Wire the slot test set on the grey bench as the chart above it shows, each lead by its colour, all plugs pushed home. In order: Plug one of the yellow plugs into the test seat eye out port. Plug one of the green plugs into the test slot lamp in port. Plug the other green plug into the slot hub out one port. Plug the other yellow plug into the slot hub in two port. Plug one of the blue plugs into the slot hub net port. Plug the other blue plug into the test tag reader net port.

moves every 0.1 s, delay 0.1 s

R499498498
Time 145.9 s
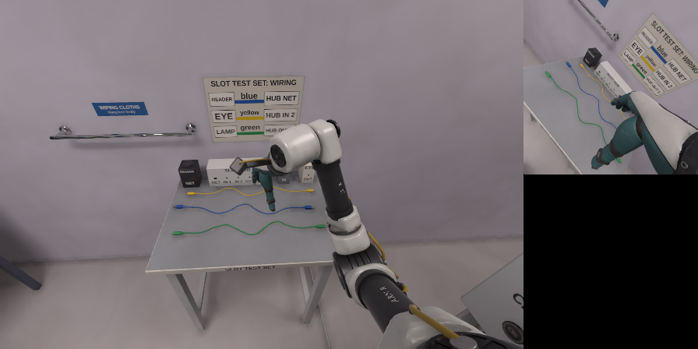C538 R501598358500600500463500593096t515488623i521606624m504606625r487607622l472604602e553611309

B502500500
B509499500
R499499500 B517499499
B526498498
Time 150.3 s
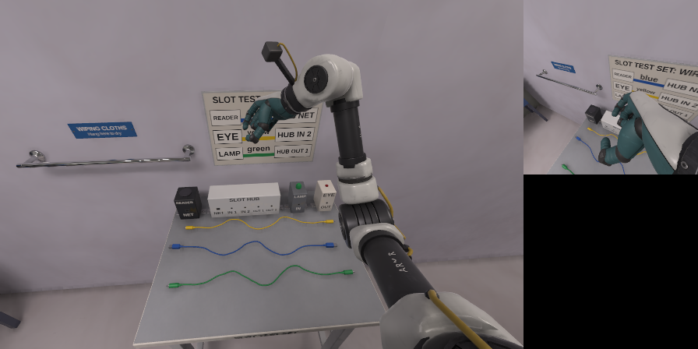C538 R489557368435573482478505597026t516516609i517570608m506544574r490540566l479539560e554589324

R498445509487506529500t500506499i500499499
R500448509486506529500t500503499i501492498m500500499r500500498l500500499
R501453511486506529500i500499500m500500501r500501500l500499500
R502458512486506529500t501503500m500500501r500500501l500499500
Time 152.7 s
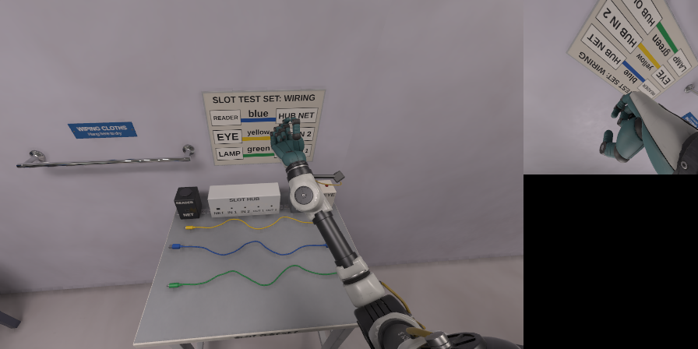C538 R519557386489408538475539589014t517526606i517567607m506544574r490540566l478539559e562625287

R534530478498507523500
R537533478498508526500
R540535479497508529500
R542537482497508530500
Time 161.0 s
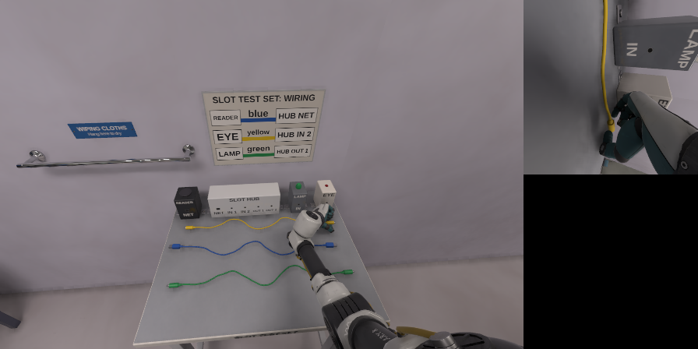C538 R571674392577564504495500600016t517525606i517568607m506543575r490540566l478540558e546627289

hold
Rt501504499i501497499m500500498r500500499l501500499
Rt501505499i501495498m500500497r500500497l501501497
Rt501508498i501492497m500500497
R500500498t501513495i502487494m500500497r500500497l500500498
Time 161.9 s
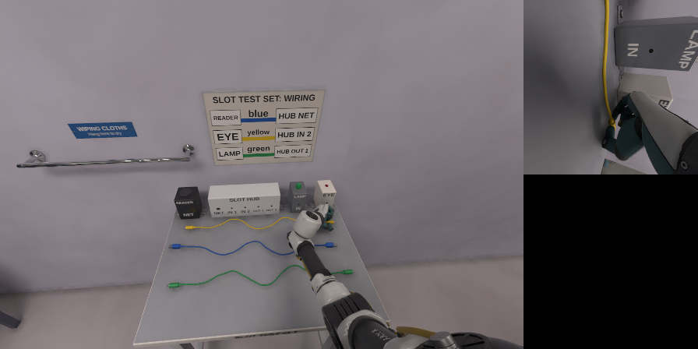C538 R571675392576564504495500600002t517535604i518560605m507543569r490540561l478540555e546627289

R501488497i503485492m500500497r500501497l500501498
R501477492t502515491i503484492m500500497l500501498
R500472489t501511494i502488494m500500497r500501497l500501498
R500480491t500507496i500492496m500501498
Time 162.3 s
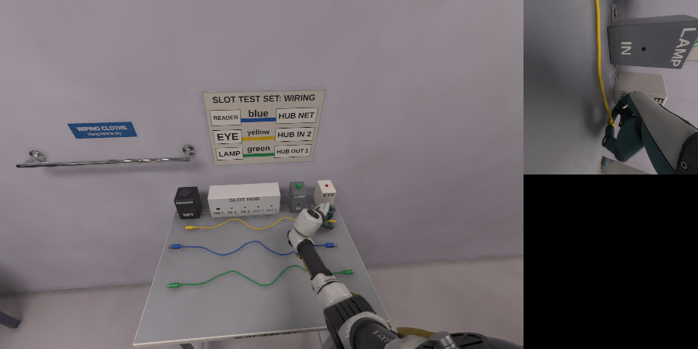C538 R571669390576565503496500600001t518535606i520560607m507543564r490541557l478542552e548629285

Rt500508496r500501499
R499497499t500508496m500502499r499502499
hold
hold
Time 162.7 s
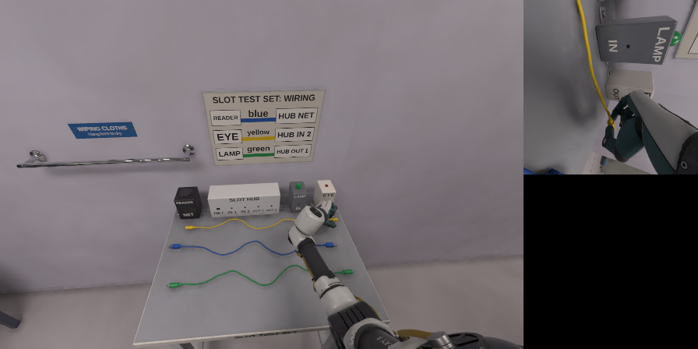C538 R571666389576565503496500600002t518535606i518560607m507545563r490542556l478542551e549629285

hold
R499497498500494500500
R499495498500487500500
R499493498500479500500
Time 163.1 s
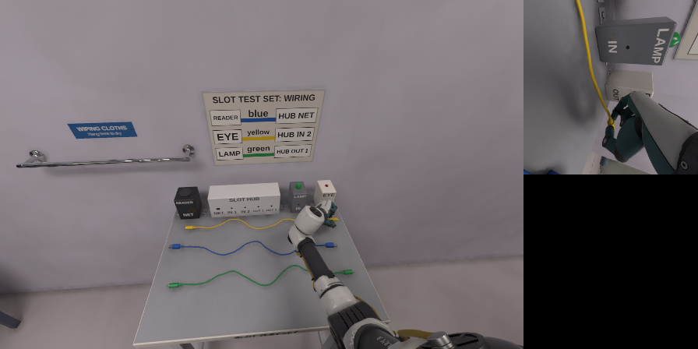C538 R571666389576565505493500600003t518535606i518560607m507546562r490543555l478542551e549629284

R499491498500473500500i502491495
R500491497500469500500
R500490498501468500500t501511494i502489494
R499490498501468500500t501513493i502488493
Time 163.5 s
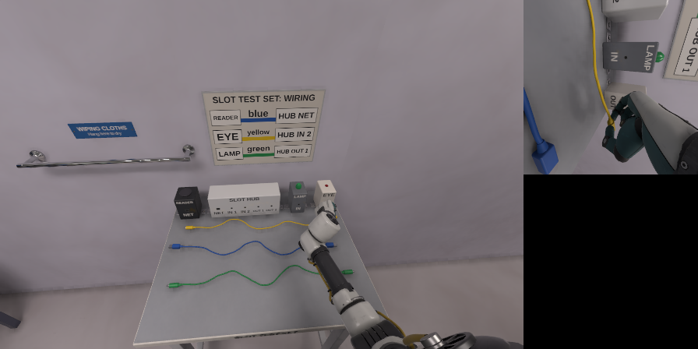C538 R571663389568564535454501589003t518535606i519560607m507546562r490543555l478542551e565630273

R499490499500468500500t501515491i503486491
R500491499500469500500t501517490i503484490
R501491500500471501500t502518489i504483489
R501492500500474501500
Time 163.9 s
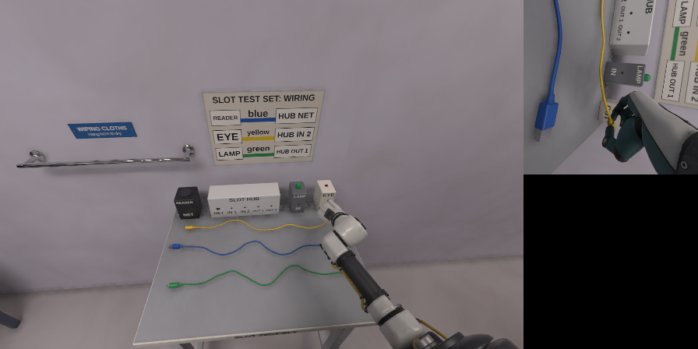C538 R569660390548564561421500561003t517535606i519560607m507546562r490543555l478542551e583622270

R500493500500477500500t502519488i503481488
R500494500499479500500
R501494501499480500500
R501495501499480500500
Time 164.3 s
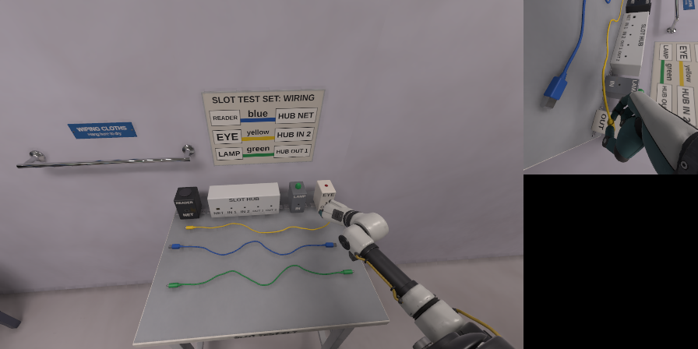C538 R569658391529564571407501537003t518535606i518559607m507546562r490543555l478542551e592614271

R501496500499481500500
R501495501499481501500
R501494503500481501500
R500492506500481500500
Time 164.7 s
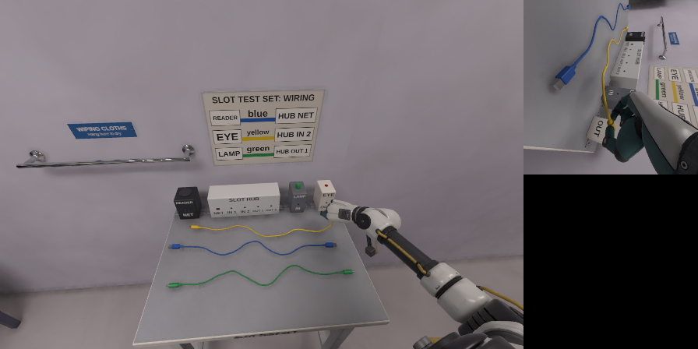C538 R569657391509564576401501511003t517535606i519559608m507546562r490543555l478542551e600604277

R498494510500487500500
R497496514
R497499512t502516490i503484489
R498499507499500500500t501512494i502488493m500500499
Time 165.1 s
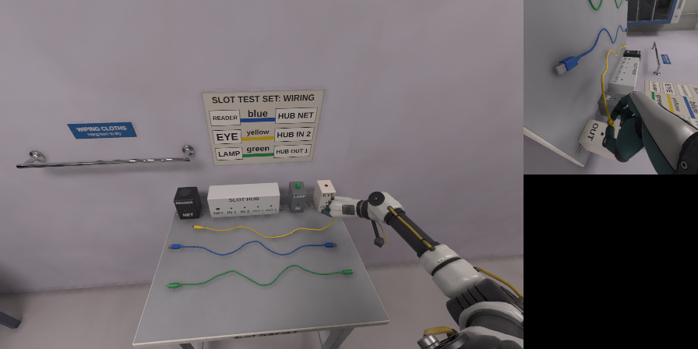C538 R568656395495564577400500493003t517535606i519559608m507546562r490543555l478542551e597603285

R499499502t500509495i501491494
Rm500499500
hold
hold
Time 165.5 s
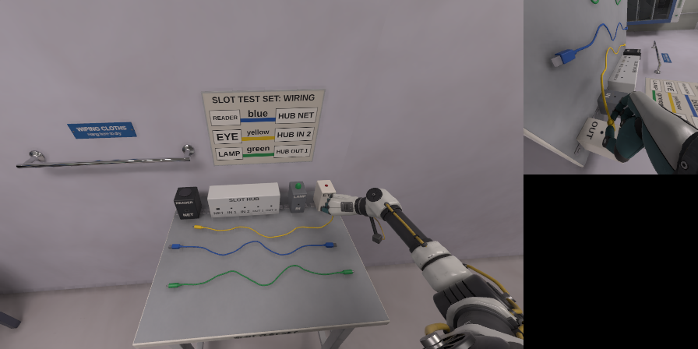C538 R568656397494564576400500493003t517535606i518559607m507545561r490543555l478542551e595604287

hold
hold
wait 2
R499504501499499500500
R500510503497498500500
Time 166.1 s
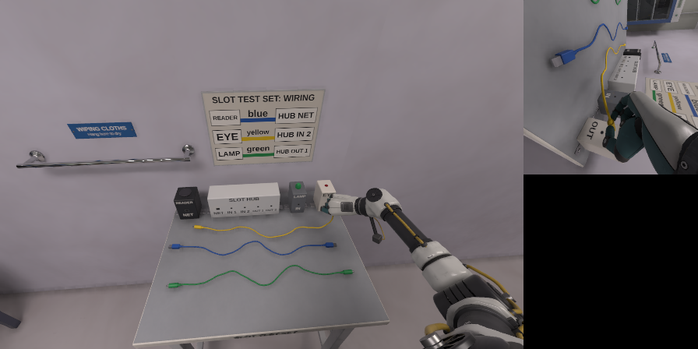C538 R568657398494565576400500492002t517535606i518559607m507545562r490543555l478542551e594604287

R500514505495497500500
R500512505495498499500
R499507505
R498502505t501509496i502490494m500500501
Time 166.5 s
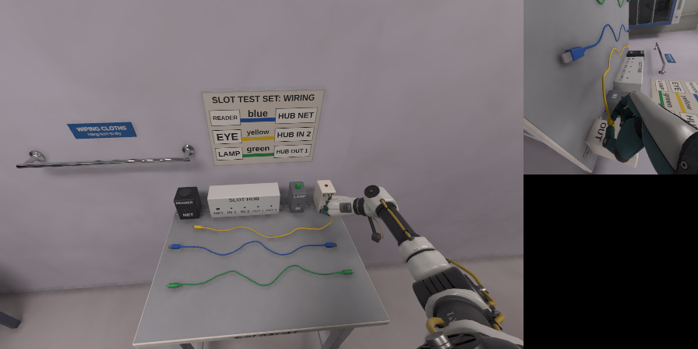C538 R568662399492569572401500489002t517535606i518559607m507545562r490543555l478542551e588606292

R498499505500500500500
R499498504
R500498505
R499498505
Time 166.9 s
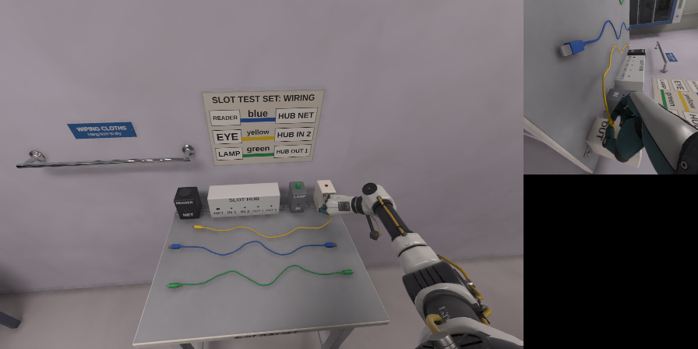C538 R568662402492569572401500489002t517535606i518559607m507545563r490543555l478542551e584606296

hold
Rt500511494i502489493
Rt501513493i503487492
Rt501515492i503485491
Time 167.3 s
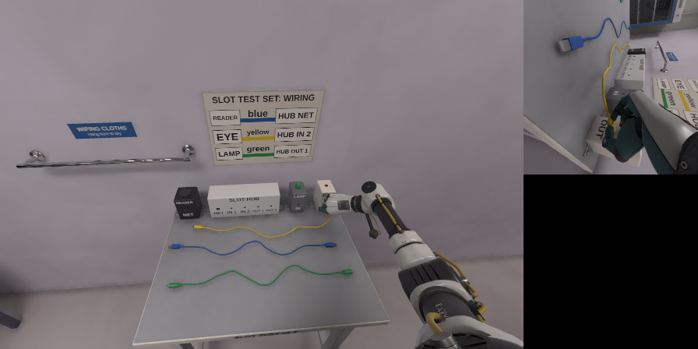C538 R568663403492569572401500489002t518534606i518559607m507545563r490543555l478542551e583606297

Rt501517490i503484489
R499497501t502520488i504481487
R498497503t501518490i502483489
R498497505t502520488i503482487
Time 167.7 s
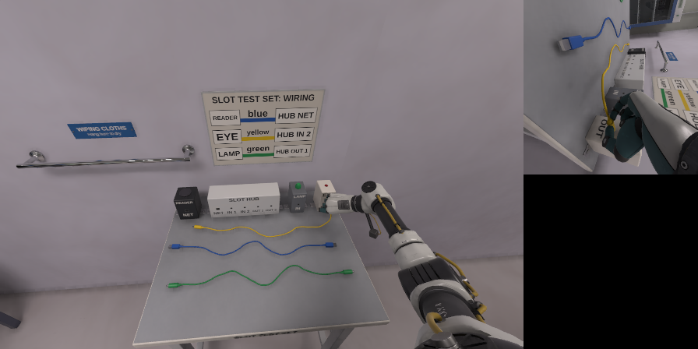C538 R568662404492569572401500489002t518535606i519559607m507545563r490543555l478542551e583606298

R498497507
R498497509
R499497510t501520488
R499497509
